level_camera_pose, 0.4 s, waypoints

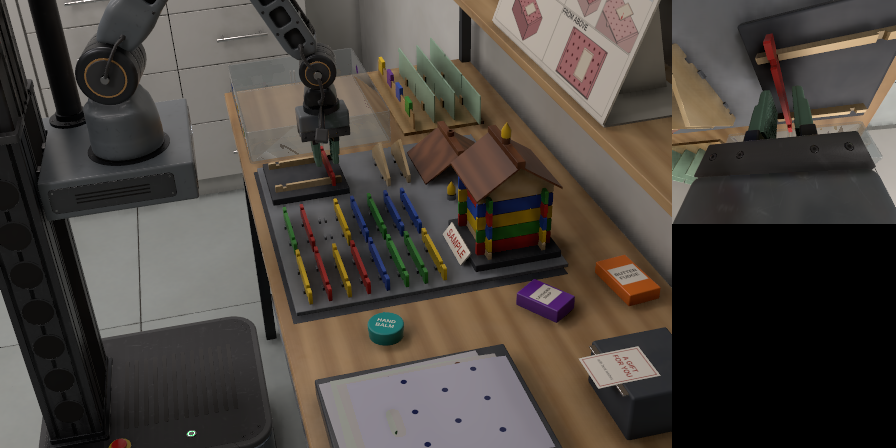R -78 831 1563, 1 100 0, -98 1 -20, 22. Base. Camera 890, -4 53 84, 100 7 0
R480708641501600500402501480022 B500500500

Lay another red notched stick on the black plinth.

R474704604500600500402500480022
